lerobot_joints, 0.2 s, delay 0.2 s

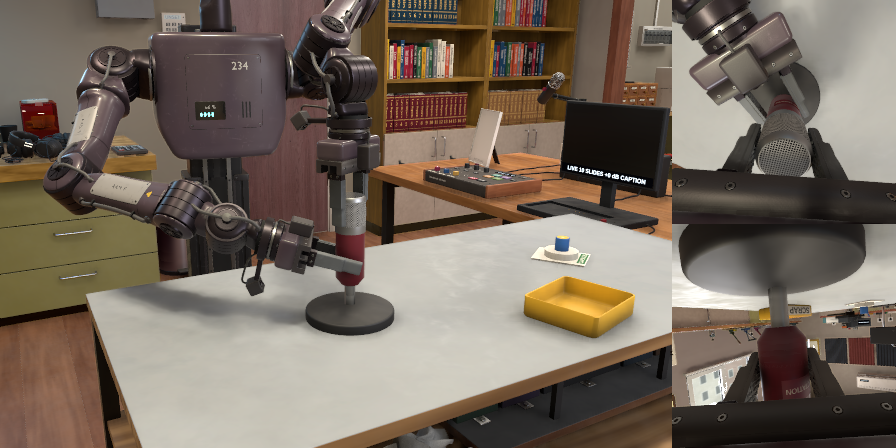R joints 48 18 -55 70 -34 10 40, 626 115 895, 32 91 -26, -94 33 0, 46. L joints 123 1 -145 64 -52 51 -169, 623 109 973, 0 0 -100, -60 80 0, 47. Torso joints 674. Base. Camera 1501 -214 1212, -91 31 -26, 32 95 0
{"right_j1.pos": 48.1, "right_j2.pos": 18.3, "right_j3.pos": -55.3, "right_j4.pos": 70.4, "right_j5.pos": -33.9, "right_j6.pos": 10.4, "right_j7.pos": 39.7, "right_grip.pos": 42, "left_j1.pos": 122.8, "left_j2.pos": 1.3, "left_j3.pos": -145.5, "left_j4.pos": 64.2, "left_j5.pos": -52.1, "left_j6.pos": 51.4, "left_j7.pos": -169.0, "left_grip.pos": 43, "t1.pos": 674.1, "forward.pos": 0.0, "left.pos": 0.0, "turn_left.pos": 0.0}

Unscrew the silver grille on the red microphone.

{"right_j1.pos": 48.1, "right_j2.pos": 18.4, "right_j3.pos": -55.3, "right_j4.pos": 70.6, "right_j5.pos": -33.8, "right_j6.pos": 10.2, "right_j7.pos": 39.8, "right_grip.pos": 34, "left_j1.pos": 120.3, "left_j2.pos": 2.9, "left_j3.pos": -140.4, "left_j4.pos": 61.6, "left_j5.pos": -59.4, "left_j6.pos": 48.4, "left_j7.pos": -150.2, "left_grip.pos": 37, "t1.pos": 674.1, "forward.pos": 0.1, "left.pos": -0.1, "turn_left.pos": 0.0}
